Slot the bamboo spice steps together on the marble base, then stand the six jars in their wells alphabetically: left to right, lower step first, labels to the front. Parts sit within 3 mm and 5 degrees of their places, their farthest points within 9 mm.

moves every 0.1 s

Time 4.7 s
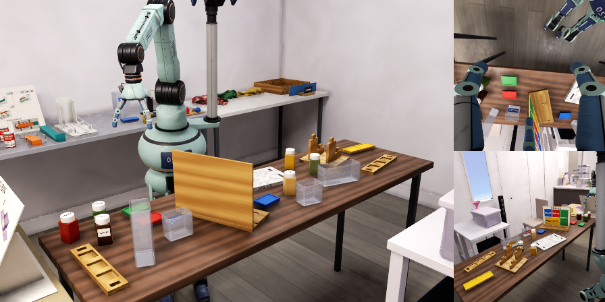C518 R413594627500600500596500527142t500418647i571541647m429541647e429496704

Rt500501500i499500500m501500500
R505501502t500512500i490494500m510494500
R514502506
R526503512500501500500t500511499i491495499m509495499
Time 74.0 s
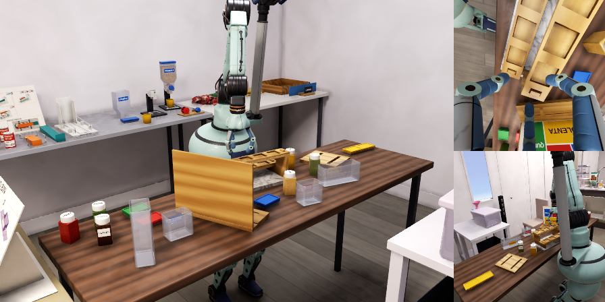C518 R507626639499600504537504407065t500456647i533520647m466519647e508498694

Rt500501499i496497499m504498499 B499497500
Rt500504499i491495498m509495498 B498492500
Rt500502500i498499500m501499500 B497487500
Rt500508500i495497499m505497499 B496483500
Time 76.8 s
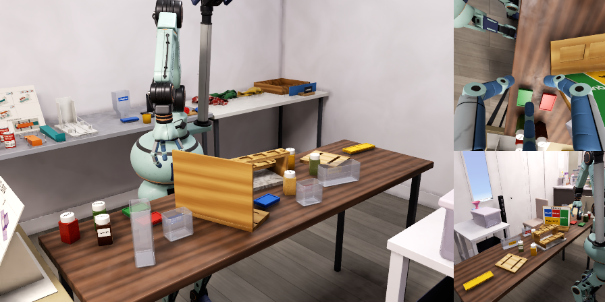C518 R442626607499600504537504407057t500463646i531518647m468518647e444498662

R491500498
R480501494500502500500
R468502491500506500500
R458502488499511500500
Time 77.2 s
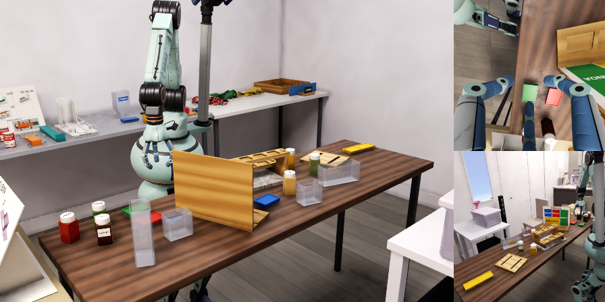C518 R432627604500600504531503405057t500463646i531518647m468518647e442499660

R451503486499515501500
R450504485499516501500
R452504479499517501500
R455504473499517501500
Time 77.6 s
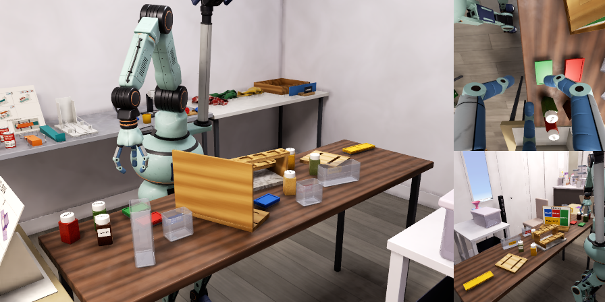C518 R411628595500600503507502400057t500463646i531518647m468518647e433503652

R463504465499517501500
R469504458499517501500
R476504454499517501500
R480505453498516501500
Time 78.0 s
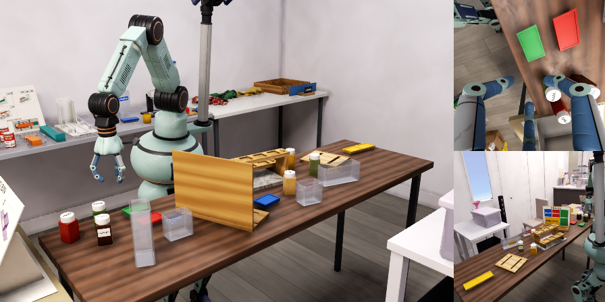C518 R399630576500600502481502402057t500463646i531518647m468518647e425512639

R483508454498514500500
R485510458498512500500
R489512470
R494511483499502501500
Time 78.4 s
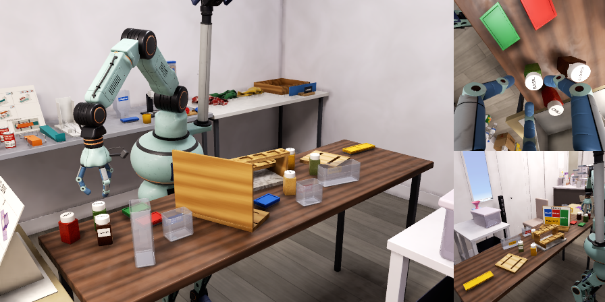C518 R393634561501600501468501405057t500463646i531518647m468518647e420523628

R498507492
hold
hold
hold
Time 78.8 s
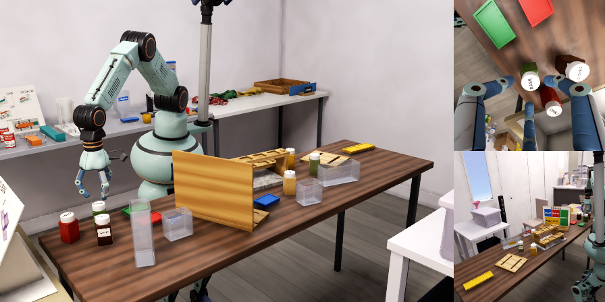C518 R393636559500600500467500406057t500463646i531518647m468518647e420525627

R499505499
R497511498500499500500t500504500i496498500m504498500
R497517498
R498519499t500504500m504498500
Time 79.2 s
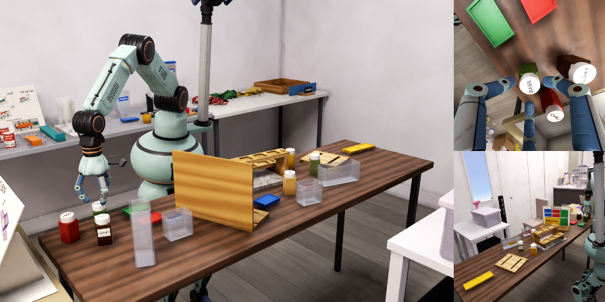C518 R392641559500600500468500405050t500467646i528516647m471517647e419528625

R500516500t500503500i495497499m505497499
R500511500t500499500i499499500m501500500
R500505500t500504499i494497498m505497498
Rt500501500i502501500m499501500
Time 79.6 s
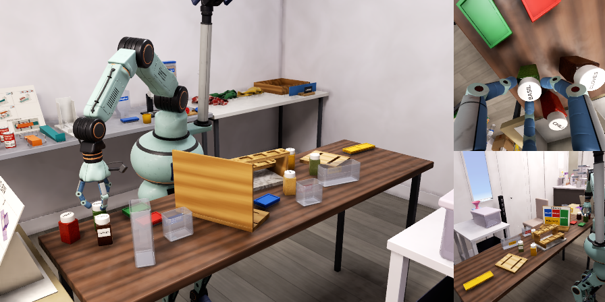C518 R392645559500600500468500405043t500469646i524514646m475515646e418530623

Rt500501500
R500500500501500500500t500504501i498498501m502499501
Rt500509501i497498501m507496501
Rt500501500i499499500m501499500
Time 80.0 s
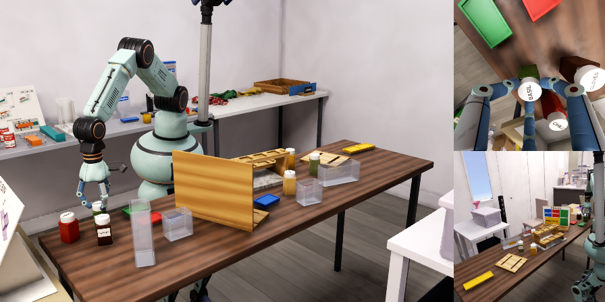C518 R392645559500600501468501405037t500474647i524514647m477514647e418530623

Rt500505498i492496497m508495497
Rt500510495i485491493m514492493
Rt500515494i480489491m519489491
Rt500509496i488493495m512494495
Ri488494495
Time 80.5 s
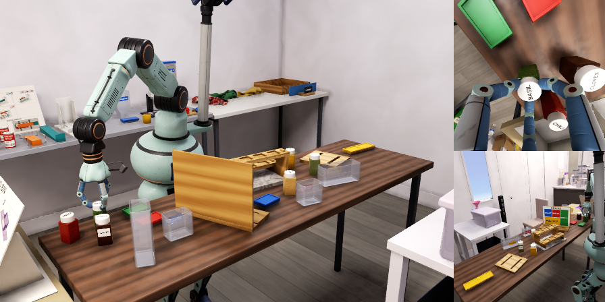C518 R392645559500600501468501405034t500475646i522512646m478512646e418530623

hold
Rt500509497
hold
R500498500
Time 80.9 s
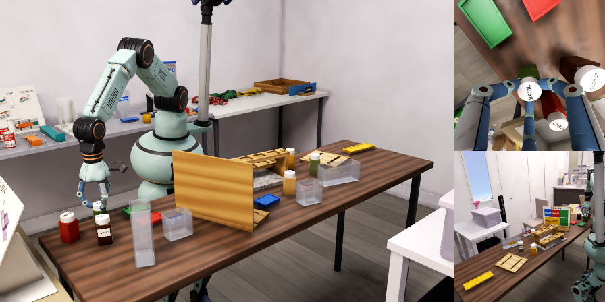C518 R392645559500600501468501405034t500475646i522512646m478512646e418530623

R501491501
R503482504500499500500
R512474513500496500500
R522471524500491500500m512493495
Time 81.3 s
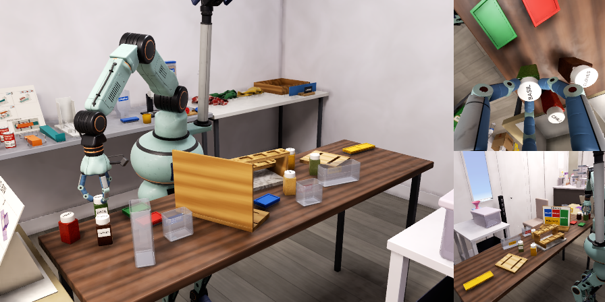C518 R394638561500600501470500404034t500475646i522512646m478512646e420525627

R532474534500482500500t500511496i485492494m514492494
R538479540500475500500t500513495i484491492m516491492
R540484542501470500500i483491492m517491492
R540488543501468499500
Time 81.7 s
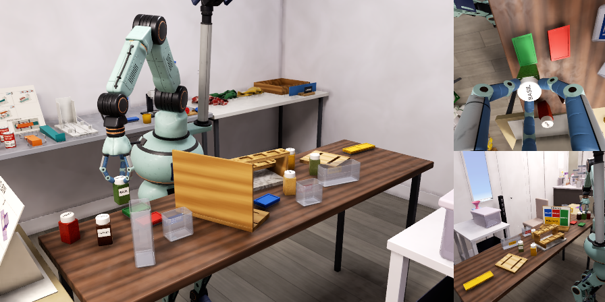C518 R409629578499600500505500400034t500475646i522512646m478512646e430510641

R541490543501467499500
R542490543501467500500
R543491542501467500500
R543491541501467500500
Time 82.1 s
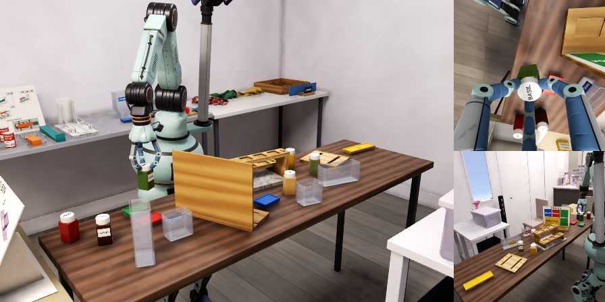C518 R426625597499600500551500414034t500475646i522512646m478512646e439500657

R544491540501467500500
R545491539501468499500
R547491538501467499500
R547490536501467500500
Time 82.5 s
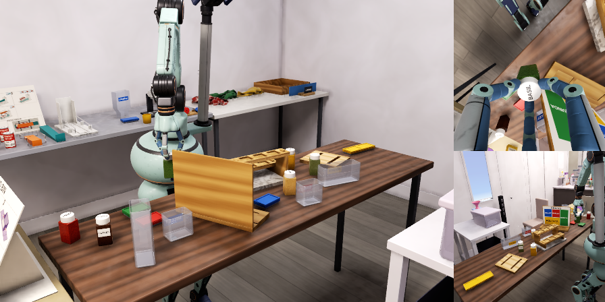C518 R445621615499600499586500449034t500475646i522512646m478512646e444494675

R548490535501467500500
R550491535501467499500
R550491534501467499500
R551490534501467499500
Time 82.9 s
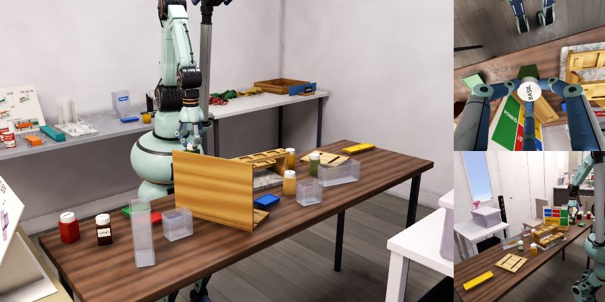C518 R465617631499600499600501496034t500475646i522512646m478512646e443492688

R553490532501467499500
R553491531502467499500
R554491530501467499500
R554491529501467499500
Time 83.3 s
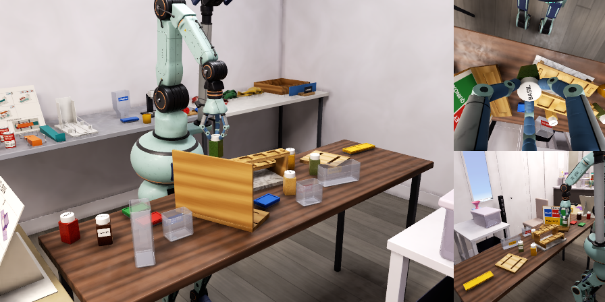C518 R487613645499600499590502544034t500475646i522512646m478512646e441492690

R554490528501467499500
R555491527501467499500
R557494526501467499500
R557498526501467499500
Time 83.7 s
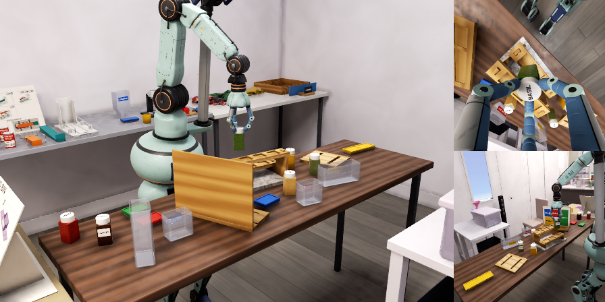C518 R510609657499600499558501582034t500475646i522512646m478512646e448493685

R555507526501469499500
R551518524501471499500
R540530518501479499500
R526538512501487499500
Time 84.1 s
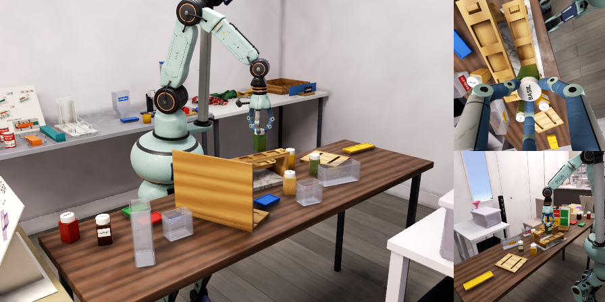C518 R530616668499600500521501598034t500475646i522512646m478512646e466498682

R514534506
R506524503500498499500
R502512501
hold
